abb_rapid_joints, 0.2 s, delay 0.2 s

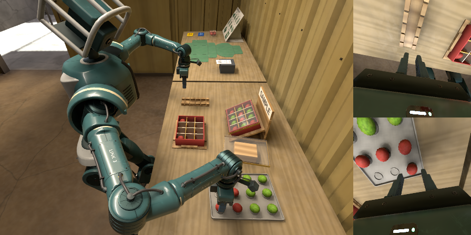R joints 63 74 -75 101 81 -81 41, 413 -409 62, -1 0 -100, -26 -97 1, 47. L joints 97 65 -101 111 -89 84 -148, 419 297 140, -1 -1 -100, -24 -97 1, 20. Torso joints 411. Base. Camera 224 -758 746, 10 78 -62, 99 -16 -4
T_ROB_R: MoveAbsJ [62.8,74.4,-75.1,101.1,80.8,-81.0,41.5], vmax, fine, tool0;
T_ROB_R: g_MoveTo 46.5;
T_ROB_L: MoveAbsJ [96.5,64.6,-101.4,111.3,-88.8,83.9,-147.8], vmax, fine, tool0;
T_ROB_L: g_MoveTo 19.8;
Set_torso [411.4];
Set_base [0.0,0.0,0.0];

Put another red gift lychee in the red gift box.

T_ROB_R: MoveAbsJ [63.3,73.5,-80.0,99.6,80.0,-76.7,41.5], vmax, fine, tool0;
Set_base [-0.1,0.2,0.0];
